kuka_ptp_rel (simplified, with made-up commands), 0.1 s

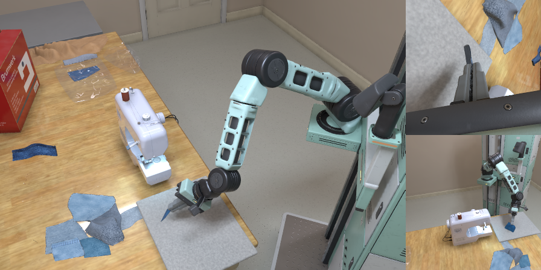R joints -37 54 27 99 73 -47 38, 669 347 92, 69 15 -71, 69 15 71, 2. Torso joints 635. Camera 345 1032 1105, 23 -70 -68, -95 -32 1

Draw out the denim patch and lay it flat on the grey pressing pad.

PTP_REL {A1 -0.70, A2 0.35, A3 0.04, A4 1.55, A5 -1.25, A6 -1.04, A7 2.52}
GRIP(0.0)
